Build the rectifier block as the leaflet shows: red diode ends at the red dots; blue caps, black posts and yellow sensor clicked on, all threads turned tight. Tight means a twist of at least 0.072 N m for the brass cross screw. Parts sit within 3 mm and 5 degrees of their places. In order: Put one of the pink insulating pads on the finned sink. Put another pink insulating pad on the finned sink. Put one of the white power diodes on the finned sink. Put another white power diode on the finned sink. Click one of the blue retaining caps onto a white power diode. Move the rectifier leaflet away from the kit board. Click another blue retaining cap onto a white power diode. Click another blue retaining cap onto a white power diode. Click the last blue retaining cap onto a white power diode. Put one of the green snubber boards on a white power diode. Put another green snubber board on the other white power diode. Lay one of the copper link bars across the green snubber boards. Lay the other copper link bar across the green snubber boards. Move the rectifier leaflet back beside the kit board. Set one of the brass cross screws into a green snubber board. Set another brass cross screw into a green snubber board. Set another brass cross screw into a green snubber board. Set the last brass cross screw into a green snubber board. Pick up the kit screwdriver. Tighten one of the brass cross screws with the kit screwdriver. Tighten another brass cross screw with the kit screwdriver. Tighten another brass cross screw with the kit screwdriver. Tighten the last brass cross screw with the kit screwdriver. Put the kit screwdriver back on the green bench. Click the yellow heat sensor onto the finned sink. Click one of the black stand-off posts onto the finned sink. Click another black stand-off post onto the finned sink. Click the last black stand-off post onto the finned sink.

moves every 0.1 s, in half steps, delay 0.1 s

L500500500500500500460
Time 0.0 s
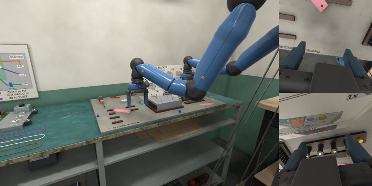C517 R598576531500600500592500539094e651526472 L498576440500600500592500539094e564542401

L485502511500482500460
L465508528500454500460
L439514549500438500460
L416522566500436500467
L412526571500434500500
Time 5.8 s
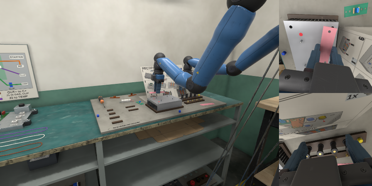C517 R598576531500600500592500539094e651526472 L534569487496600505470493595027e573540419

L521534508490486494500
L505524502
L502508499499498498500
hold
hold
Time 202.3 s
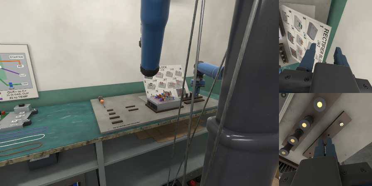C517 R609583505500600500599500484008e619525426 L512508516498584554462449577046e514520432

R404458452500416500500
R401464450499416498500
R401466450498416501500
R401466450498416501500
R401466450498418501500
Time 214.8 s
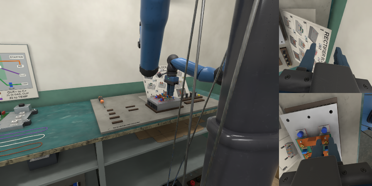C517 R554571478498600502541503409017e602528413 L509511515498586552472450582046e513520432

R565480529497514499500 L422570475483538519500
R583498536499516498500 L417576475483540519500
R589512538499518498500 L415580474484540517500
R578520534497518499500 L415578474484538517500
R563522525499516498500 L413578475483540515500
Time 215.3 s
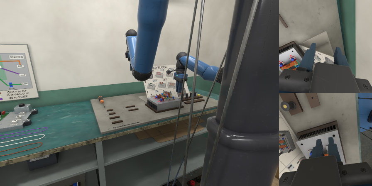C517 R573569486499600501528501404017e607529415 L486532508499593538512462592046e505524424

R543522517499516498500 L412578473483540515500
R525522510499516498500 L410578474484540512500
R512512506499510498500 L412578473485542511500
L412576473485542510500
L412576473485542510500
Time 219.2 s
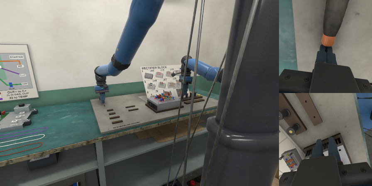C517 R581574489500600499516499401017e611529416 L433590493500600500593500537005e479512430

L579452460500550500500
L597462452500552500500
L604472448499552498500
L605480446499552498500
L608482447500554500500
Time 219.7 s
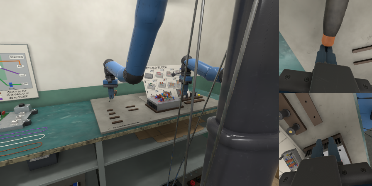C517 R582574489500600499516499401017e611529416 L454578482500600501600500490005e496527414

L608482453500554500500
L613478467499554498500
L615474485499554498500
L612470511500552500500
L604468537500552500500
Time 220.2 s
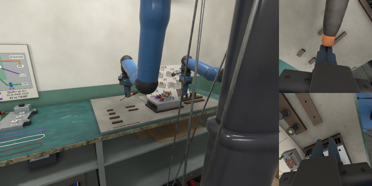C517 R581574489500600499516500401017e611529416 L484572472500600502582501443005e510534398

L592468563499554498500
L577470574499554498500
L561474573502554499500
L545478563502554499500
L530482545502552499500
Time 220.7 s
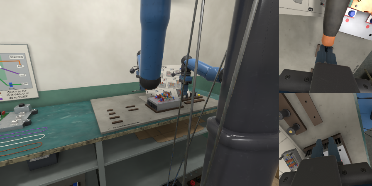C517 R581574489500600499516499401017e611529416 L507564487500600501544501410005e513531410

L520488528503544501500
L510494513503524501500
hold
R499500498
hold
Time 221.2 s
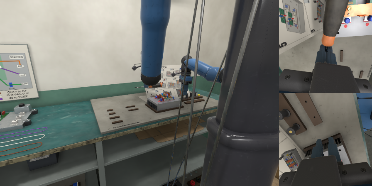C517 R581574489500600500516500401017e611529416 L512562494500600503515503401005e515528417

B497499500
B488495500
B473490501
B460485501
B453482501
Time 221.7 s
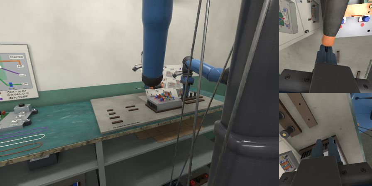C517 R584575483500600499517498401017e613529411 L515563488500600502515502401005e517528411

B453482501
B459485501
B471489501
B486495501
hold
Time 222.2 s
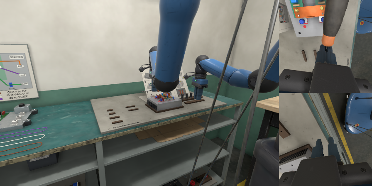C517 R593573458500600500517501401017e622529388 L524560463499600504515504401005e526528388

hold
hold
hold
hold
hold
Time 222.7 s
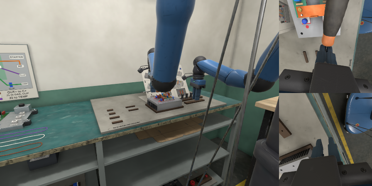C517 R592575462500600499517499401017e622529388 L523563466500600502516502401005e526528388

hold
hold
hold
R490478516501474515534
R482448526503446530500
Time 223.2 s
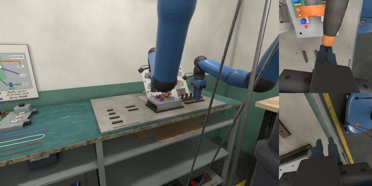C517 R592574461498600499520499402017e622529388 L523562465500600503516503401005e526528388

R476422538507438534500
R472406549510440535500 L506496499501500497500
R467398557514440533500 L523490520501504479500
R467396560518440533500 L544480541501508460500
R465396561521442534500 L563468563500508453500
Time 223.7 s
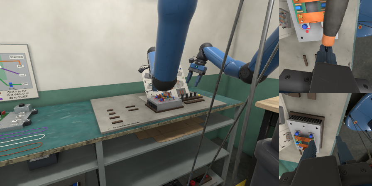C517 R585550474467594499567523430051e623523400 L527560468510599503514502401005e525528389

R467396557523444535500 L575460575502508453500
R473406550530446535500 L579458573504508452500
R478418542532448536500 L572460563505508451500
R481436529535452537500 L557464546505506451500
R484454518536458534500 L540472532505506454500
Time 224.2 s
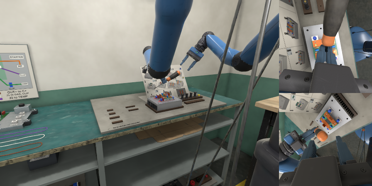C517 R577525488439579498578560481051e624512417 L547551486553585502506499400005e523518406

R491476509523474520500 L519484517504502471500
R496492502508492507500 L504494505502500490500
hold
R500500500500500500500
hold
